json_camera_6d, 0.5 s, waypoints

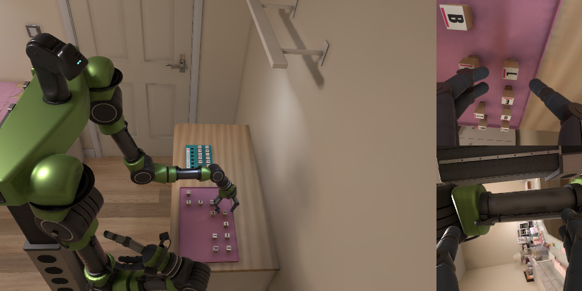R -280 286 866, -97 -14 17, 1 74 67, 126, tips 0 -75 146, 12 74 147, -12 74 147. L 36 327 1618, -9 87 49, 99 4 12, 52, tips 0 35 145, 12 -34 146, -12 -34 146. Base. Camera 1410, 10 -72 -69
{"right": {"position": [-0.280, 0.286, 0.866], "rotation": [0.225, -0.657, 0.720, 0.009, 0.740, 0.672], "gripper": 0.126, "thumb": [0.000, -0.075, 0.146], "index": [0.012, 0.074, 0.147], "middle": [-0.012, 0.074, 0.147]}, "left": {"position": [0.036, 0.327, 1.618], "rotation": [-0.082, -0.500, 0.862, 0.992, 0.040, 0.118], "gripper": 0.052, "thumb": [0.000, 0.035, 0.145], "index": [0.012, -0.034, 0.146], "middle": [-0.012, -0.034, 0.146]}, "base": [0.000, 0.000, 0.000]}

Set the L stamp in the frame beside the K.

{"right": {"position": [-0.280, 0.286, 0.866], "rotation": [0.225, -0.655, 0.721, 0.010, 0.741, 0.671], "gripper": 0.126, "thumb": [0.000, -0.075, 0.146], "index": [0.012, 0.074, 0.147], "middle": [-0.012, 0.074, 0.147]}, "left": {"position": [0.035, 0.340, 1.631], "rotation": [-0.074, -0.500, 0.863, 0.993, 0.046, 0.112], "gripper": 0.029, "thumb": [0.000, 0.023, 0.145], "index": [0.012, -0.022, 0.146], "middle": [-0.012, -0.022, 0.146]}, "base": [0.000, 0.000, 0.000]}
